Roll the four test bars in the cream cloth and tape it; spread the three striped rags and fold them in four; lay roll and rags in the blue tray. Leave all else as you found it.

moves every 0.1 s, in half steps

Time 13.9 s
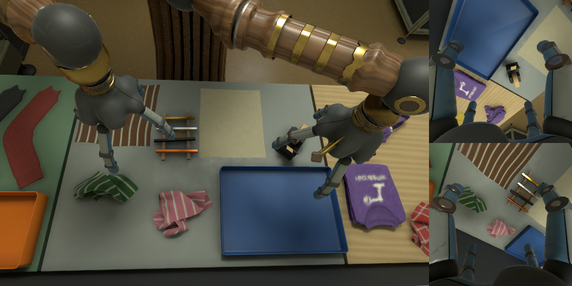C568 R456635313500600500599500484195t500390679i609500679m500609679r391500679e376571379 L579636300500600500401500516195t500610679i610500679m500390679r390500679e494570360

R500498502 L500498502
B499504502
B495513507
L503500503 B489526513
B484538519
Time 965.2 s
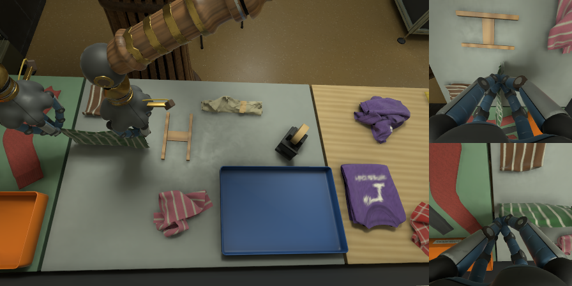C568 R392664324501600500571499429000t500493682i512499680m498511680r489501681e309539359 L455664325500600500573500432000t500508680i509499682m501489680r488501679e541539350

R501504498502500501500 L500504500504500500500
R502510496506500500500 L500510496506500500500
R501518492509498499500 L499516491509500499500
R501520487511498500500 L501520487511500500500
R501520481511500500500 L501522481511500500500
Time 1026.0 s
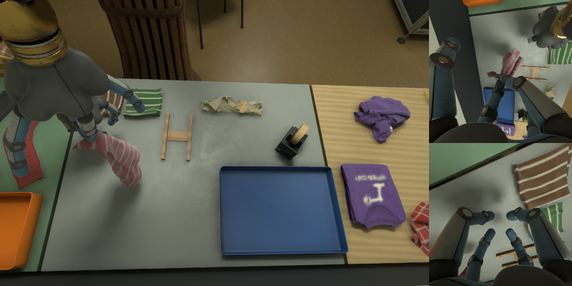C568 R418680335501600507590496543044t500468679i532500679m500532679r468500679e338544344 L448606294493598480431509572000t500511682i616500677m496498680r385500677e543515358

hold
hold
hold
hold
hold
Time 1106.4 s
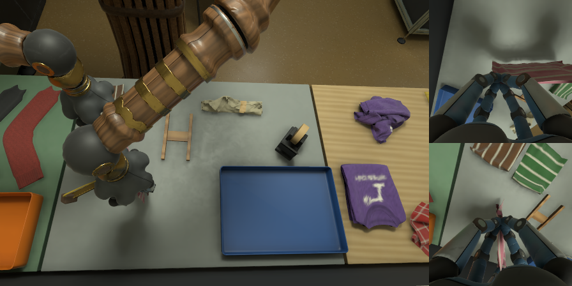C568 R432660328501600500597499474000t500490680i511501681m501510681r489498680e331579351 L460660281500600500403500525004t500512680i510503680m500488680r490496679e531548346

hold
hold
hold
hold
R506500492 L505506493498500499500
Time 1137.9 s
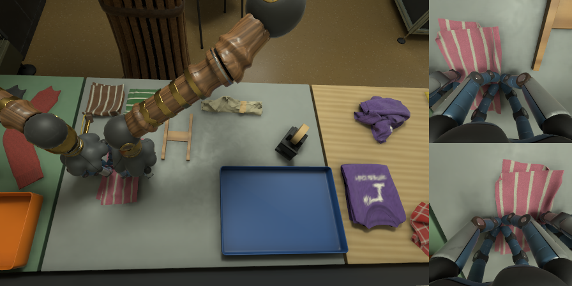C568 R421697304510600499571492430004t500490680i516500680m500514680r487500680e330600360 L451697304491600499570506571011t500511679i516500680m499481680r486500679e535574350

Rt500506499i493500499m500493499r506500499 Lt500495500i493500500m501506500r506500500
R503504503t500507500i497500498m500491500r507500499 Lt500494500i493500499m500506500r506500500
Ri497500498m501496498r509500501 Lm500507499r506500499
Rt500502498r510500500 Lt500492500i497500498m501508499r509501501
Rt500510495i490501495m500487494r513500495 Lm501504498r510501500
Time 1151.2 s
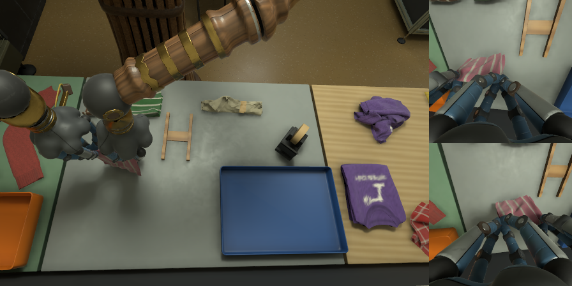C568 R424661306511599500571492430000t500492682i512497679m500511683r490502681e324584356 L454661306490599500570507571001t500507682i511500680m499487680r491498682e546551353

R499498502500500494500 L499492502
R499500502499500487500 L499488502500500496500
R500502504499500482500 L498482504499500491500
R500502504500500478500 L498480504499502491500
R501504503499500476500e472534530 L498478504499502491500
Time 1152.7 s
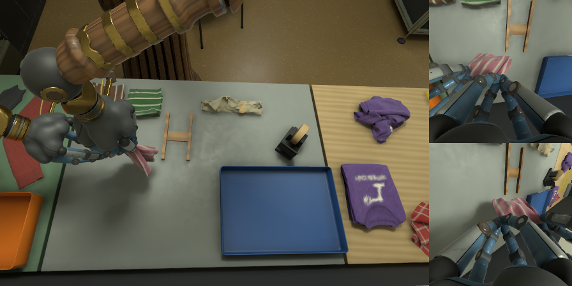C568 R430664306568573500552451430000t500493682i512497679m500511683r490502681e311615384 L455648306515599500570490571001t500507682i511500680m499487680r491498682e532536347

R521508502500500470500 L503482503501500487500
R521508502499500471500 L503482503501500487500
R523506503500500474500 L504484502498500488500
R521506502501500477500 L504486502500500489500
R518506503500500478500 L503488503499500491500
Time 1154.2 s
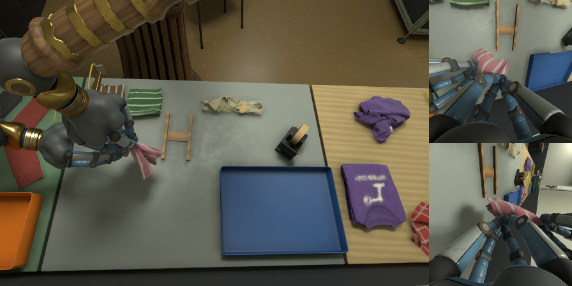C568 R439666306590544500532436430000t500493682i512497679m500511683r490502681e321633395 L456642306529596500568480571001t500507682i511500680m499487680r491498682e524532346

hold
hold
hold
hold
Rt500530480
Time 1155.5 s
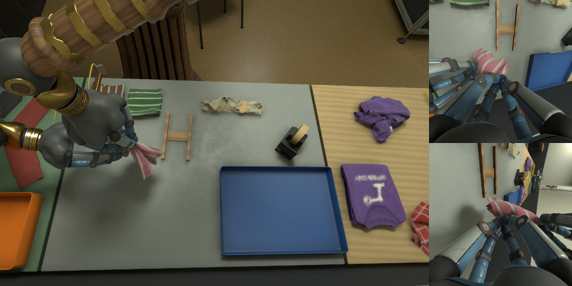C568 R439666306590544500532436430000t500493682i512497679m500511683r490502681e321633395 L456642306529596500568480571001t500507682i511500680m499487680r491498682e524532346

hold
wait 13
Rt500527482i469503477m500461472r534498474
R502500501t500508491i488503489m500484488r514498487
Rt500483498i514503499m500510495r486498498
Rt500474498i522503501m500521498r476498499
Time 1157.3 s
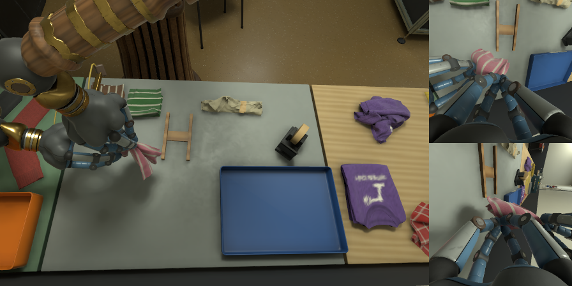C568 R439667306590544500532436430009t500485679i517499676m500514678r485500678e321633395 L456642306529596500568480571001t500507682i511500680m499487680r491498682e524532346

Rt500474500i525503503m500526501r477499501
Rt500486500i515501502m500519500
Ri505500500m500508499
Rm500501499r498500500
Ri499500500
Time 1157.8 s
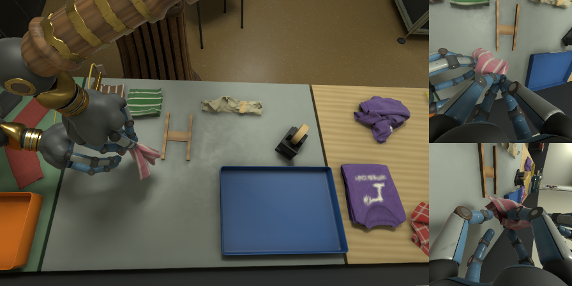C568 R439667306590544500532436430051t500465679i536500679m500535679r466500679e321633395 L456642307529596500568480571001t500507682i511500680m499487680r491498682e524532346

R503498503
hold
hold
R504500502
hold
hold
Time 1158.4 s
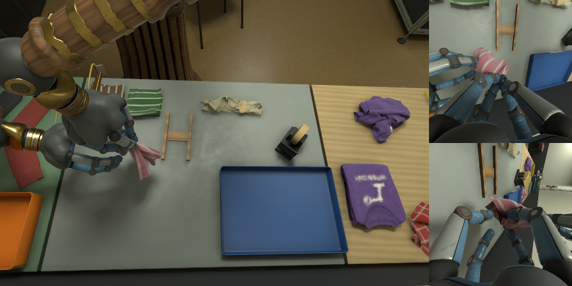C568 R440667306590544500532436430050t500465679i535500679m500535679r466500679e321633395 L456642307529596500568480571001t500507682i511500680m499487680r491498682e524532346

hold
R503498503
hold
hold
hold
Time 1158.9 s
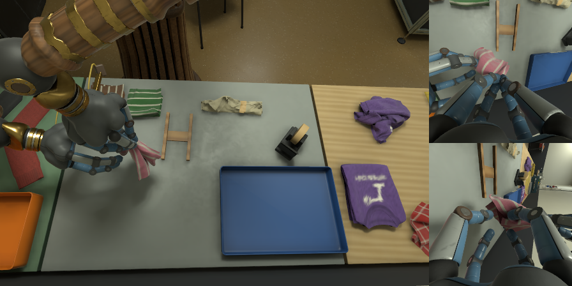C568 R440667306590544500532436430050t500465679i535500679m500535679r466500679e321633395 L456642307529596500568480571001t500507682i511500680m499487680r491498682e524532346

hold
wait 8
R490494502t500498500i503500500m500503500r497500500
R478486502t500492500i508500500m500508500r491500500
R471484501t500491500i509500500m500510500r490500500e483488499
R475486503496496500500m500507500
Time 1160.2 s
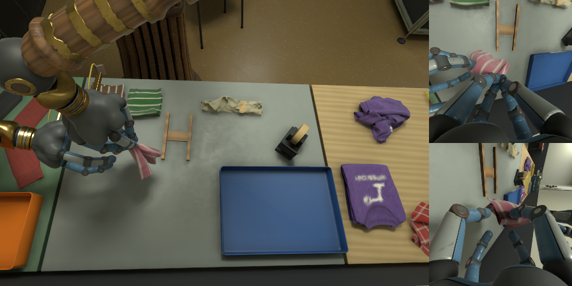C568 R436665306590544500531436430063t500458679i541500679m500541679r459500679e319632396 L457642306529596500568480571001t500507682i511500680m499487680r491498682e524532346

R484490502470484500500
R497496503440470499500
R503498503426464500500e512506498
R503498503426464502500
R501498503426464500500
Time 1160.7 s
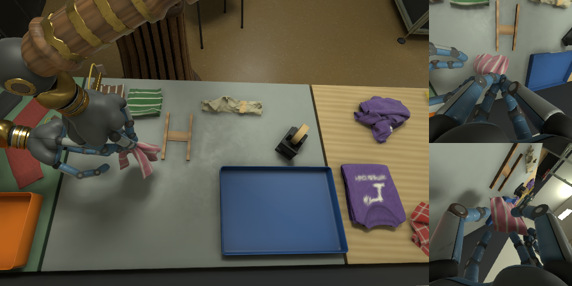C568 R434664306590545500544411487069t500455679i544500679m500544679r455500679e319633398 L457642306529596500568480571001t500507682i511500680m499487680r491498682e524532346

R501500503426462500500e510504496
R501498503426464500500
R501498503426464500500
R501500503426464500500e508502497
R502498501431466499500
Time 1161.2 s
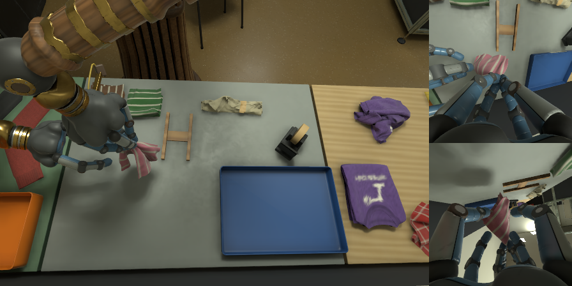C568 R434664306590544500535429561069t500455679i544500679m500544679r455500679e321635399 L456642307529596500568480571001t500507682i511500680m499487680r491498682e524532346

R501498503456480501500
hold
hold
hold
hold
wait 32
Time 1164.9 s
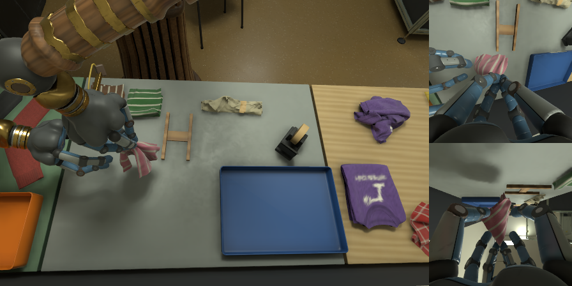C568 R434664306589545500532437571069t500455679i544500679m500544679r455500679e322636399 L456642306529596500568480571001t500507682i511500680m499487680r491498682e524532346

hold
hold
hold
hold
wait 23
R494494500499494502500t500505500i495500500m500496500r505500500 L501498503500504500500
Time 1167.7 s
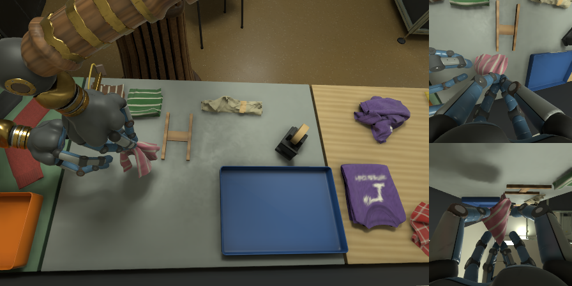C568 R434664306589545500531437571069t500456679i544500679m500544679r455500679e322636399 L456642307529596499568480571001t500507682i511500680m499487680r491498682e524532346

R486492496498490504500m500495500r506500500 L501498503500508500500
R481490494500488504500t500505500i495500500m500495500r506500500 L502498501500512500500
R479488493500486504500t500502499i497500499m500497499r504500499 L502498501500514500500e494496500
R482486492500486506500t500509497i487500496m500487496r513500495 L501498503500514500500
R488488493500488506500t500502499i497500499m500497499r504500499 L501498503500514500500
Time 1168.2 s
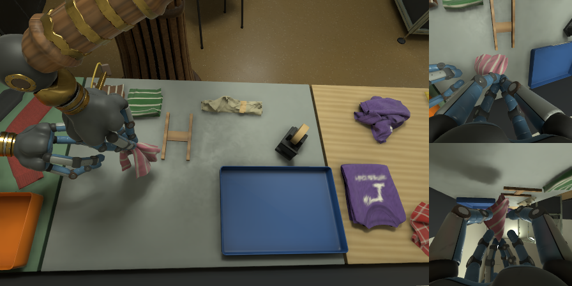C568 R428661304587549511525439575049t500465677i533500677m500534677r467500677e320630391 L456642306529596496576480562001t500507682i511500680m499487680r491498682e523530346

R495492496498486504500t500506498i491500497m500491497r510500497 L503498503500522500500
R500494496498486504500t500496502i505500502m500505502r494500502e509468458 L503498503500532500500
R502494496498486506500r494500502 L501498503500536500500
R502494496498486506500t500496502 L501500503498536499500
R502496496498486504500i503500501 L501500503498534499500
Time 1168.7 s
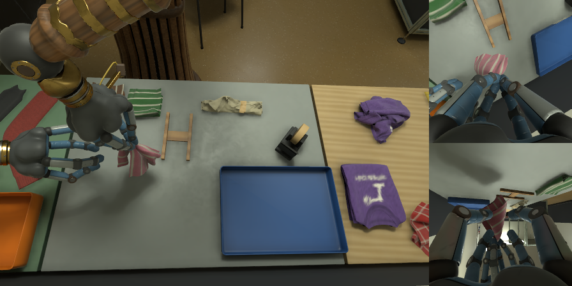C568 R428660303583552520518441578055t500462679i536500678m500537678r464500678e321622382 L457642306527596489589479540001t500507682i511500680m499487680r491498682e526529347

R502496496498486504500 L501498503499532502500e509496504
R502496496498488504500 L501498503499530502500
R502494496498488504500 L503498503500528500500
R503496497498490504500 L503498503500526500500
R502494496498490504500 L502498501500524500500
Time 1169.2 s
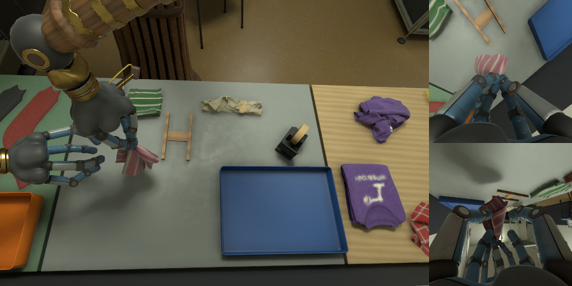C568 R428660302578555529510442581055t500462679i538500679m500537678r463500679e325617375 L457642306522596481597480511000t500507682i511500680m499487680r491498682e529527348

R501496498498490504500 L502498501500522500500e507498503
R501496498499492502500 L501498503500520500500
R501498498499494502500 L501498503500516500500
R502498501499496502500 L499498502499512502500
R502498501499498502500 L499498502499508502500
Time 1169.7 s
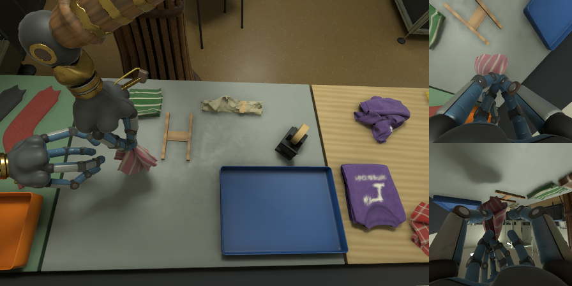C568 R428659301575556534506443582055t500462679i538500679m500537678r463500679e327614371 L456642305519596478598480496000t500507682i511500680m499487680r491498682e531526349

R501498503499498502500 L501498503500506500500
hold
hold
hold
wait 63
R503498503504502502500t500502500i498500500m500498500r501500500 L501500503500508500500
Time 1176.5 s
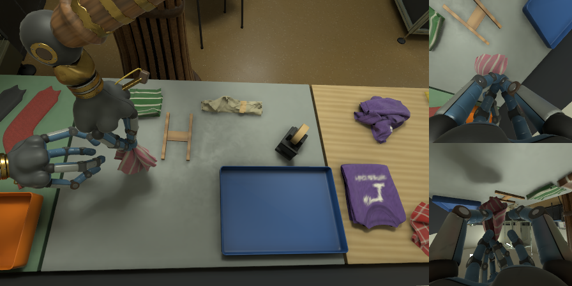C568 R428659301575557534506442582055t500462679i538500679m500537678r463500679e327613370 L456642305518596478598480493000t500507682i511500680m499487680r491498682e532526349

R506498507509504504500t500505498i494500498m500495498r505500498 L501500503500516500500
R509498510511508505500t500502500i498500500m500499500r501500500 L502498501500522500500e507498503
R511498511513510505500t500504498i495500498m500495498r505500498 L502498501500528500500
R510498513516510504500t500507497i490500496m500489496r511500496 L501498503500532500500
R512496514517510505500t500498501i502500501m500501501r499500501e506494492 L499498502499534502500e515498506
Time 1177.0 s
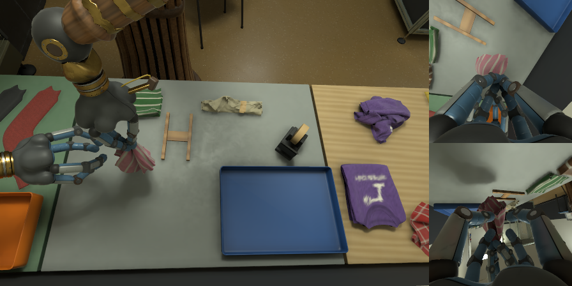C568 R430659303575556536515433573039t500470676i529500676m500529675r471500676e328614370 L456642305512596474593480469000t500507682i511500680m499487680r491498682e535525351

R512496514517510507500 L501498503497534501500
R511496511515510506500 L501498503498532499500
R510498513515510506500 L501498503500532500500
R510498513515510506500 L499498502500532500500
R510498513517510505500 L499498502499534502500e516498509
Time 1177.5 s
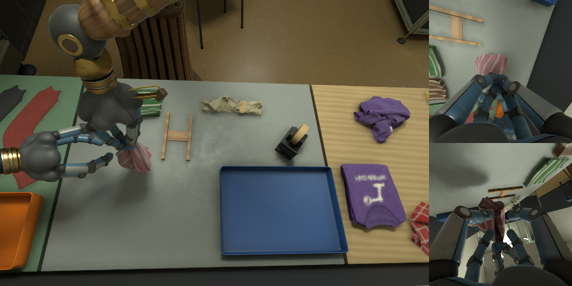C568 R433659306575555537526424560051t500464679i535500679m500535678r465500679e327614371 L456642305504596471579479442000t500507682i511500680m499487680r491498682e539524353

R510498513517510505500 L501498503499534502500
R511498511515510506500 L502498501500532500500
R511496511515510506500 L502498501500530500500
R509498510512508503500 L499498502500524500500
R505498509508506501500 L498498504500518500500r541502469
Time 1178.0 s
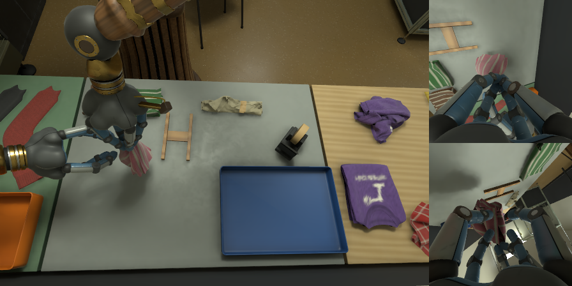C568 R435659308576553537534419547051t500464679i536500679m500535678r465500679e327615371 L456642305497596471562479424000t500507682i511500680m499487680r491498682e544523355

R502498505504502502500
hold
hold
R501498503500500500500
hold
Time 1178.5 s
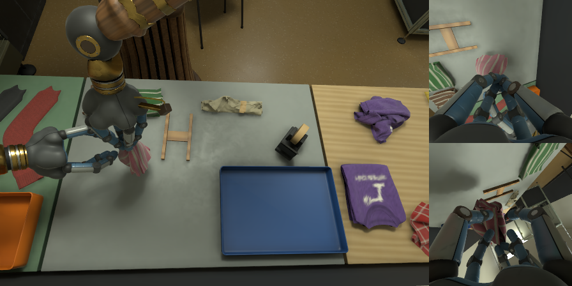C568 R436658309576553538535418545051t500464679i536500679m500535678r465500679e327615371 L455642305495596471559479422000t500507682i511500680m499487680r491498682e544523356

L501498503
L501498503500502500500
hold
hold
hold
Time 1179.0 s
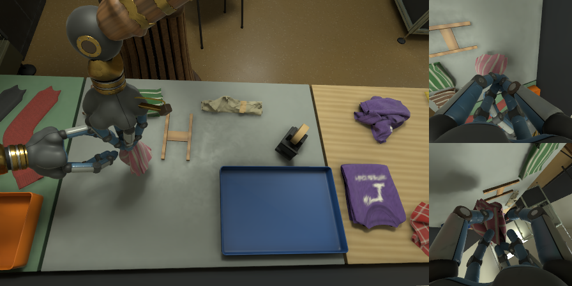C568 R436658309576553538535418545051t500464679i536500679m500535678r465500679e327615371 L455642305495596471558479421000t500507682i511500680m499487680r491498682e544523356

hold
hold
hold
hold
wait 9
R504504506
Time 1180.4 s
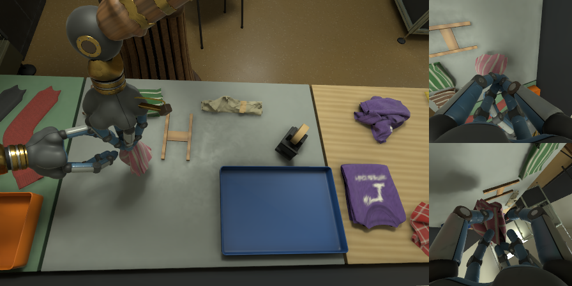C568 R436658309576553538535418545051t500464679i536500679m500535678r465500679e327615371 L455642305495596471558479421000t500507682i511500680m499487680r491498682e544523356

R510508508e509496495
R513508510
R512508507
R511510509
R511508509
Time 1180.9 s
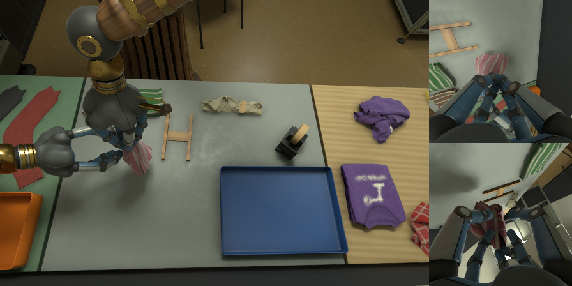C568 R439661310576553538535418545051t500464679i536500679m500535678r465500679e329616372 L455642305495596471558479421000t500507682i511500680m499487680r491498682e544523356

R511508509
R511508509
R513508510
R514508508
R514508508
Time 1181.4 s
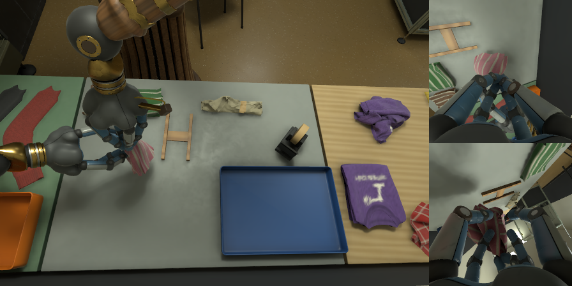C568 R442664312576553538535418545051t500464679i536500679m500535678r465500679e330618372 L455642305495596471558479421000t500507682i511500680m499487680r491498682e544523356

R511508509
R511508509
R510508508
R506504507
hold
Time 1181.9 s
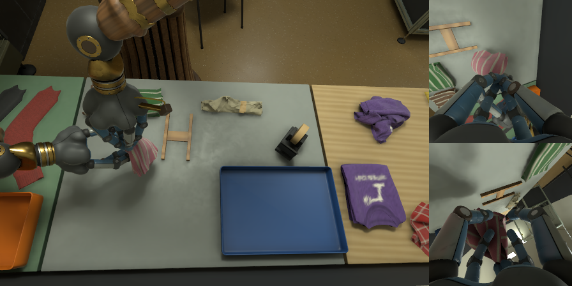C568 R445666314576553538535418545051t500464679i536500679m500535678r465500679e332619373 L455642305495596471558479421000t500507682i511500680m499487680r491498682e544523356

hold
hold
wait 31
R492492499t500501500i499500500
R484486496 L499498502500502500500
R477480493e491484490 L499498502500504500500
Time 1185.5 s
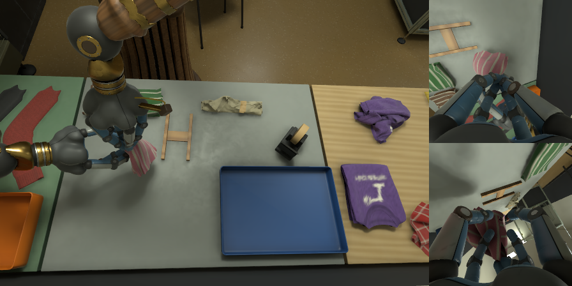C568 R443665313576553538535418545051t500465679i535500679m500535678r465500679e331619373 L455642305495596471557479421000t500507682i511500680m499487680r491498682e544523356

R473478491 L501498503500506500500
R472476490 L501498503500506500500
R473478491 L499498502500506500500
R475482487
R478488486 L498500504499506502500
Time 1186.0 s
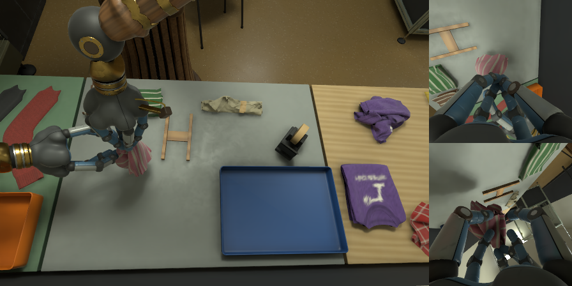C568 R436660309576553537535418545050t500465679i535500679m500535678r465500679e327615372 L455642305494596472554479418000t500507682i511500680m499487680r491498682e545523356

R484492487493496497500 L501500503499520502500e505498504
R488496488484494496500 L501498503500532500500
R488496486483492495500 L501496503500536500500
R488496486483492495500e504488491 L501498503500536500500
R489498485483492495500e504488491 L502498501500536500500
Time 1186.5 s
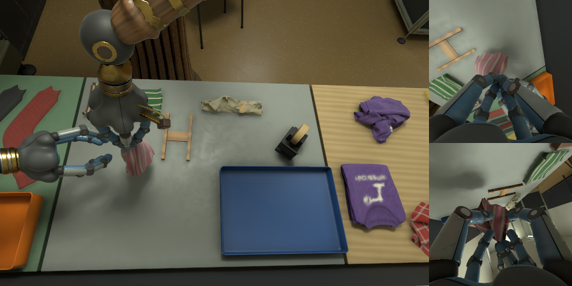C568 R432658305576555535529423557050t500465679i535500679m500535678r465500679e326614371 L455642305486596475530480407000t500507682i511500680m499487680r491498682e548522358

R490498483483492495500e506492492 L499498502499536502500
R490496483483494495500e506496492 L499498502499534502500
R490496483483494495500e506494492 L499498502500532500500
R490498483484494496500 L501498503500532500500
R492498484484494496500 L498498504500530500500
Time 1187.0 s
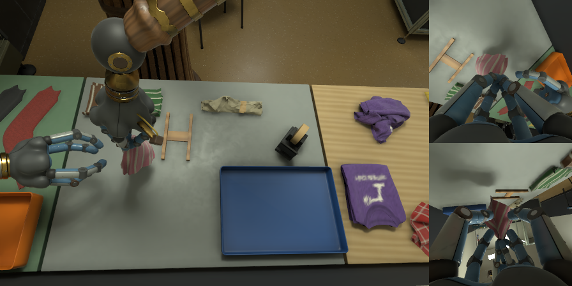C568 R429658299576556532521432570050t500465679i535500679m500535678r465500679e327613370 L455642305479596480498479402000t500507682i511500680m499487680r491498682e552523360

R492496484487494495500 L499500502500526500500
R492496484489496495500 L499500502500524500500
R494498484488496497500 L501498503499522502500e503512499
R495498487490496498500 L498498504499520502500
R496498490493496497500 L498498504500516500500
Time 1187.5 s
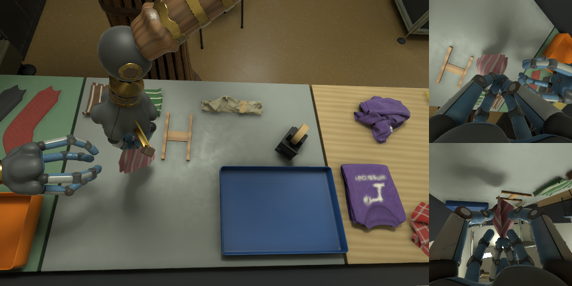C568 R427658294577557529515439578050t500465679i535500679m500535678r465500679e328612369 L454642305474596485477479405000t500507682i511500680m499487680r491498682e554526360

R498498490493498497500 L499498502500512500500
R497498492 L499498502500510500500
R498498495496500500500 L500498504500506500500
hold
L499498502
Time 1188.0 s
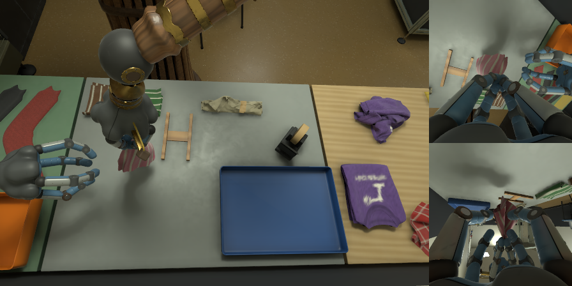C568 R427658292577557528513443581050t500465679i535500679m500535678r465500679e329611368 L454642305473596488469479407000t500507682i511500680m499487680r491498682e554527360

hold
hold
hold
hold
hold
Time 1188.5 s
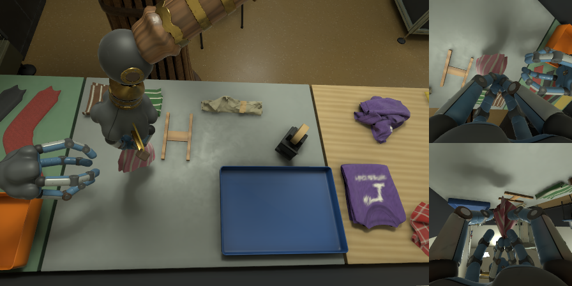C568 R427658292577557528513443581050t500465679i535500679m500535678r465500679e328611368 L454642305473596488469479407000t500507682i511500680m499487680r491498682e554528360

hold
hold
hold
hold
hold
hold
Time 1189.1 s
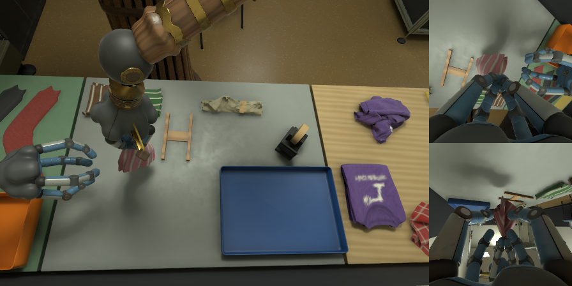C568 R427658292577557528513443581050t500465679i535500679m500535678r465500679e328611368 L454642305473596488469479407000t500507682i511500680m499487680r491498682e554528360

R503498503501498498500t500496500i504500500m500503500r497500500 L501498503498506499500
R505500504502496496500t500491500i509500500m500509500r491500500 L501498503498510499500
R508500508500496496500t500486500i514500500m500514500r486500500 L501500503500512500500
R510498508498496495500i512500500 L499500502500516500500
R510498508498494495500 L498498504500518500500
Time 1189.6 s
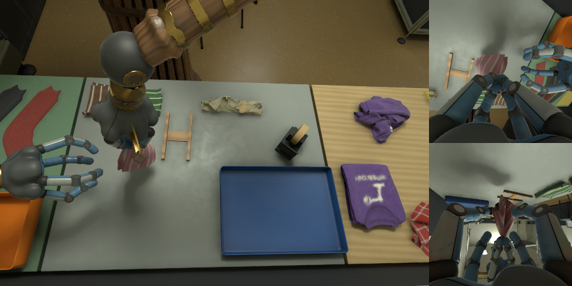C568 R428658293578555530510442581072t500454679i545500679m500545679r455500679e330612368 L454642305473596489462479410000t500507682i511500680m499487680r491498682e555529360

R511500509499492493500i503500500 L498498504500520500500e496518494
R511500509500494494500 L499498502500522500500
R511500509500494494500 L499498502500522500500
R511500509499494493500 L499498502500520500500
R513500510499492493500 L501498503500520500500e496518494
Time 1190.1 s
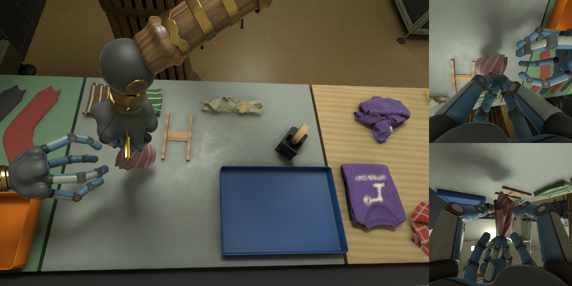C568 R431659295580550535500443582080t500450679i550500679m500550679r450500679e334613367 L454642306471596495444479420000t500507682i511500680m499487680r491498682e556533360

R510500508500494496500 L500498504500518500500
R508498508500496496500 L498498504500516500500
R507498509500496496500 L499498502500514500500
R506498507499496497500 L499498502500510500500
hold
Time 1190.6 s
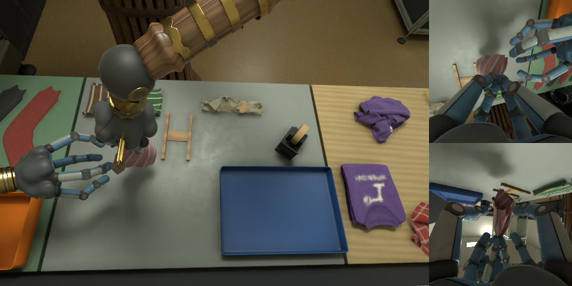C568 R434659296580547538494443582080t500450679i550500679m500550679r450500679e337614366 L454642306471596499433479428000t500507682i511500680m499487680r491498682e556536360

hold
hold
hold
hold
R498500504 L499498502
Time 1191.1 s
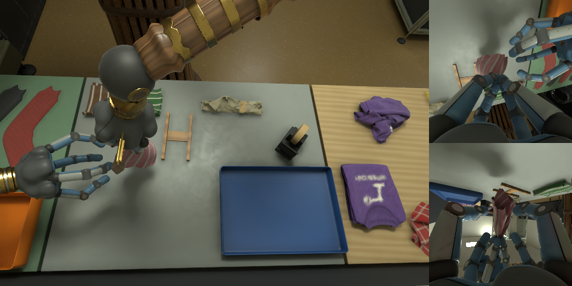C568 R434659296580547538494443582080t500450679i550500679m500550679r450500679e337614366 L454642306471596500433479429000t500507682i511500680m499487680r491498682e556536360

hold
R498498504
hold
hold
hold
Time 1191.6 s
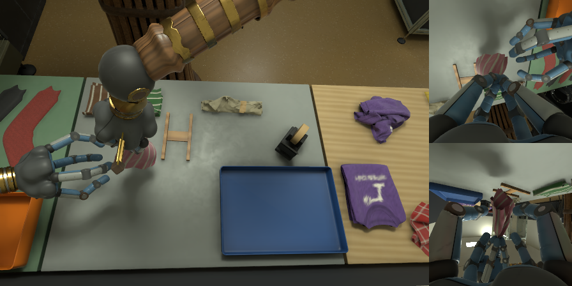C568 R434659296580547538494443582080t500450679i550500679m500550679r450500679e337614366 L454642306471596500433479429000t500507682i511500680m499487680r491498682e556536360

hold
hold
hold
hold
hold
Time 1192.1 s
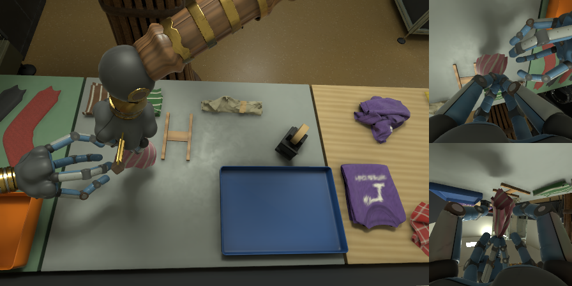C568 R434659296580547538494443582080t500450679i550500679m500550679r450500679e337614366 L454642306471596500433479429000t500507682i511500680m499487680r491498682e556536360

hold
R501498503
R507502505
R515506511e509498495
R522510516e512502496
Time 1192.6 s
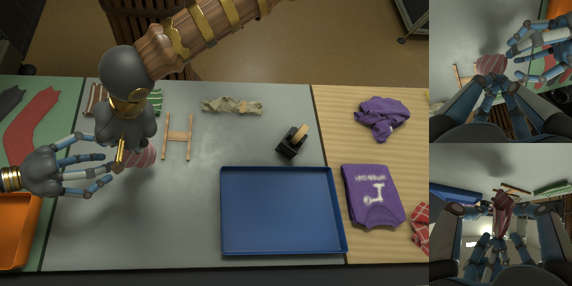C568 R435660297580547538494443582080t500450679i550500679m500550679r450500679e337614366 L454642306471596500433479429000t500507682i511500680m499487680r491498682e556536360

R526512515e516506498
R528514516e518508499
R528514516e518508499
R522510514e516506498
R517508511e514504497
